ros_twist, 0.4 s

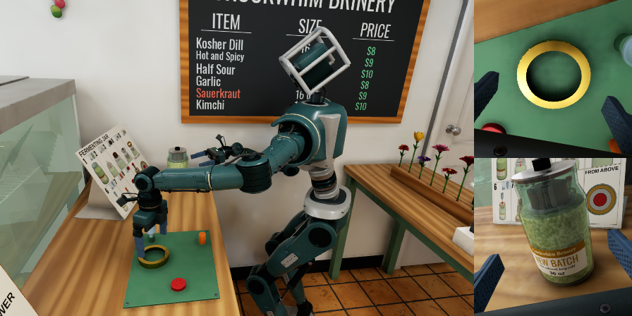R 539 32 908, 61 77 -15, 78 -62 0, 110. L 352 596 873, 0 -1 -100, 10 -99 1, 110. Base. Camera -183 1214 1454, 37 -86 -36, -91 -42 5

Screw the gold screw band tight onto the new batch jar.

right_twist: {linear: {x: 0.022, y: 0.022, z: -0.032}, angular: {x: 0.00, y: 0.00, z: 0.00}}
right_gripper: {position: 0.110}
left_twist: {linear: {x: 0.000, y: 0.000, z: -0.038}, angular: {x: 0.00, y: 0.00, z: 0.00}}
left_gripper: {position: 0.110}
cmd_vel: {linear: {x: 0.000, y: 0.000}, angular: {z: 0.000}}
